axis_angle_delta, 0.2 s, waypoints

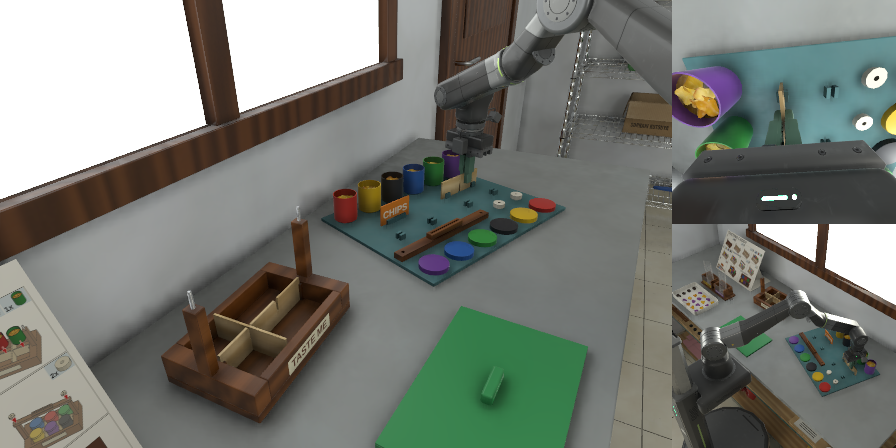R 631 -417 42, 0 0 -100, -94 34 0, 3. Base. Camera 292 687 526, 50 -72 -48, -84 -54 -5

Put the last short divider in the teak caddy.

position: 0.0 0.0 1.5; rotation: -0.70 -0.71 -0.09 0.1; gripper: 0.0
base: 0.0 0.0 0.0
